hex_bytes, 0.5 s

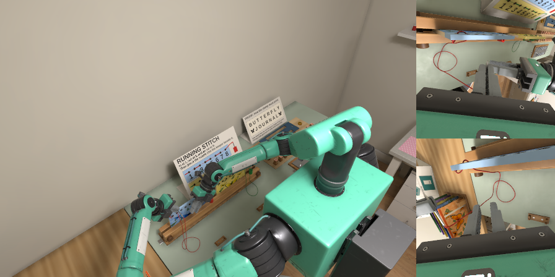R -116 1101 748, -47 79 -40, 60 62 50, 18. L -192 1046 720, 46 77 45, 64 -64 43, 3. Base. Camera 1279, -3 66 75, 100 5 0

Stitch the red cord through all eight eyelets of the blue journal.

7FC8038B3800800800D708276D7C4B85A74C720FFF800800800
